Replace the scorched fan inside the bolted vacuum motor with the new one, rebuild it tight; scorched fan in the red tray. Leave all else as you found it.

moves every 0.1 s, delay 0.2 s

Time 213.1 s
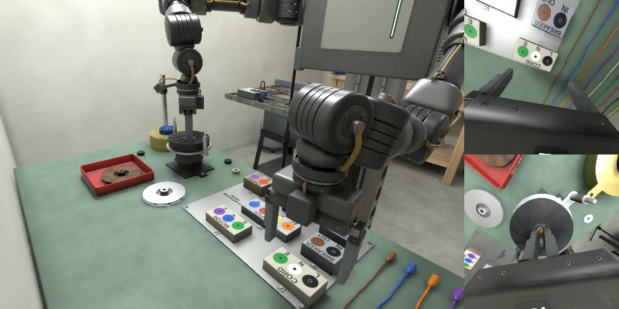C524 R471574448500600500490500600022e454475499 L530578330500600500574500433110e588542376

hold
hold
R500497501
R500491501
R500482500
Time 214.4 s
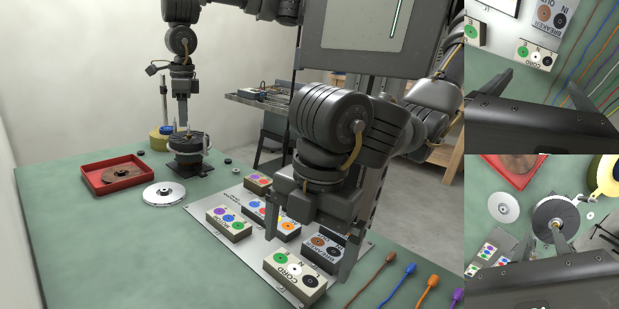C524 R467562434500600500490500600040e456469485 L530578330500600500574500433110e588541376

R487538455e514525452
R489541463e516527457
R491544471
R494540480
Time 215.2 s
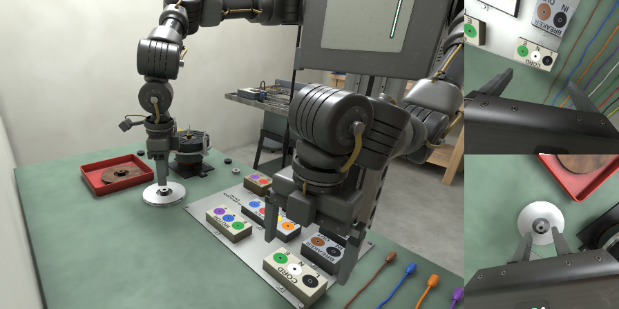C524 R459591406501600500490500600040e467489457 L529578330500600500574500433110e588541376

hold
hold
R500503500
R500506500
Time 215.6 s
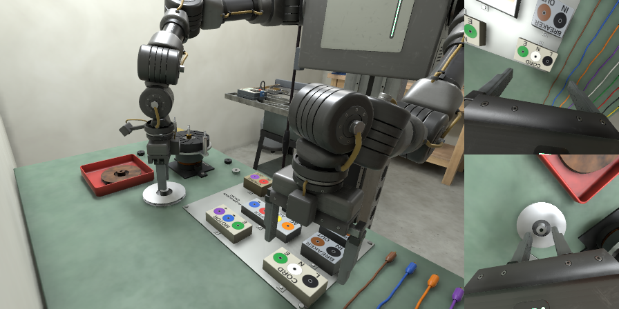C524 R459592406500600500490500600040e467489457 L530578330500600500574500433110e588541376

R501508500
R501509500
R500509500
R500508500
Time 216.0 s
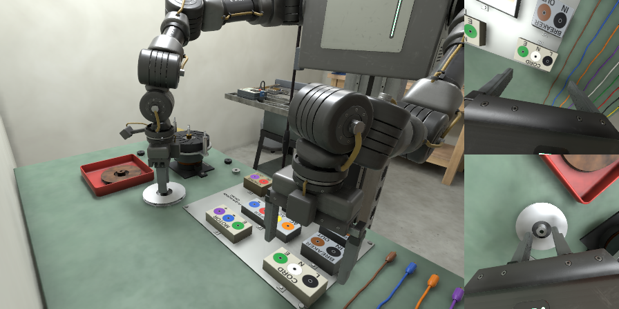C524 R459595406500600500490500600040e468491457 L530578330500600500574500433110e588541376

hold
hold
R500500500
hold
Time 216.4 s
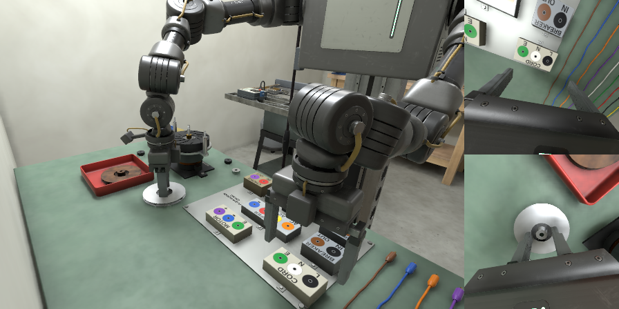C524 R459597406500600500490500600040e469493456 L530578330500600500574500433110e588541376

R500500500500500500460
hold
hold
hold
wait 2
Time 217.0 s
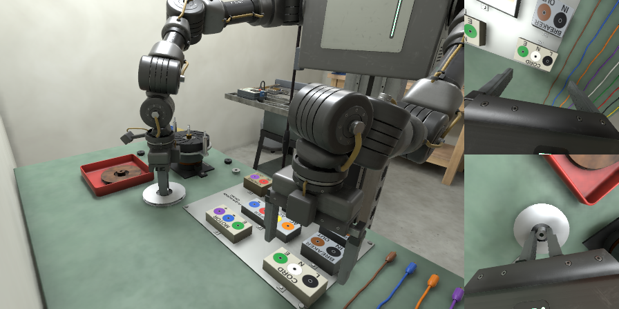C524 R459597406500600500490500600020e469493456 L530578330500600500574500433110e588541376

R501499500
R501495500
R500487501
R501473503
R502460506
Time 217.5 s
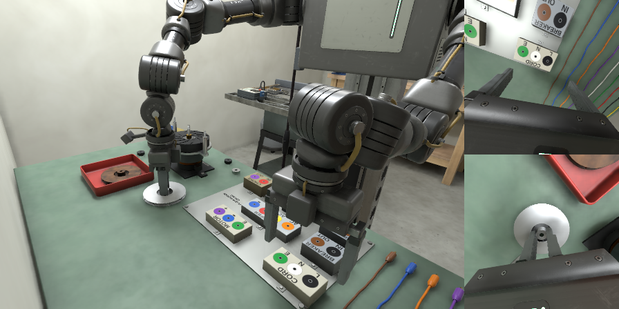C524 R459596406500600500490500600019e468491457 L530578330500600500574500433110e588541376

R504450514
R507445524e485458530
R509447533
R512453541
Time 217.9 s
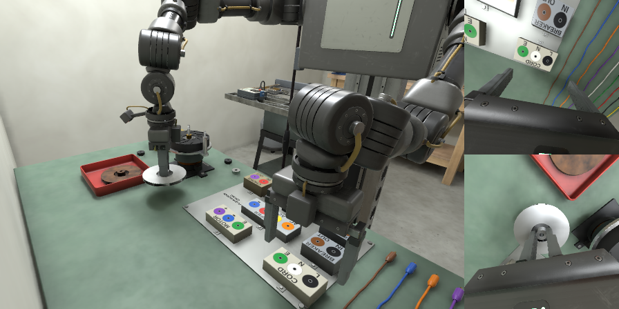C524 R460578410500600499490501600019e462477466 L530578330500600500574500433110e588542376

R513460548
R515468553
R515479555
R515490553
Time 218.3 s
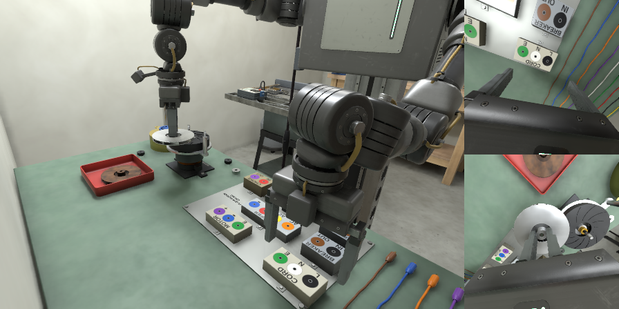C524 R465559428499600499490501599019e457465487 L530578330500600500574500433110e588542376

R511501538e497498533
R506508521
R503508508
hold
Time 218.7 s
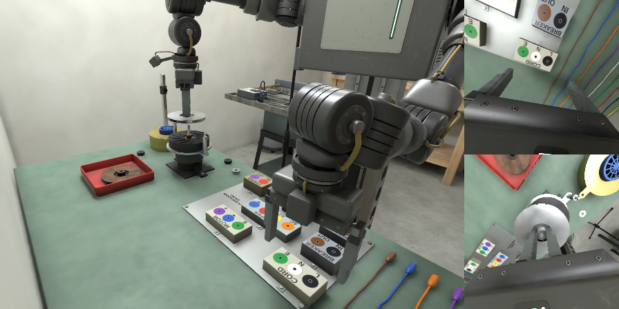C524 R470556447500600499490501600019e455464501 L529578330500600500574500433110e588541376

hold
hold
hold
hold
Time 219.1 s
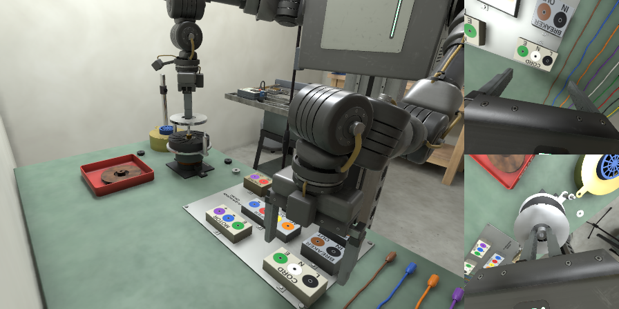C524 R470558448500600500490500599019e455465501 L530578330500600500574500433110e588542376

R500504500
R500507500
R500509500
R500508500
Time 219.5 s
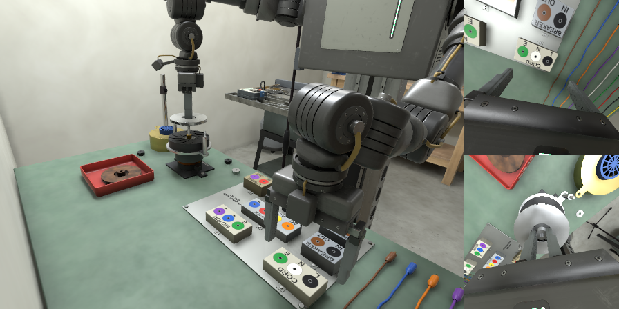C524 R470559448500600500490500600019e455466501 L530578330500600500574500433110e588542376

R500508501
R500506500
R501504500
R501501500
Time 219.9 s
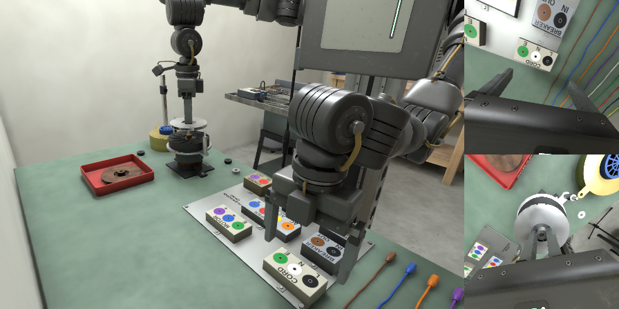C524 R470563448500600500490500600019e454468501 L530578330500600500574500433110e588542376

hold
hold
hold
R500507500
R500515500
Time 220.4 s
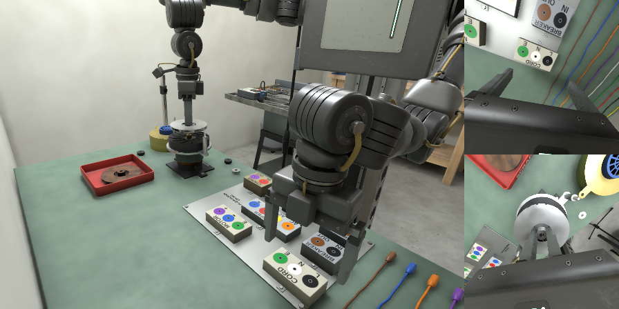C524 R470563448500600500490500600019e454468501 L530578330500600500574500433110e588542376

R500516500
R500513500
R500506500
hold
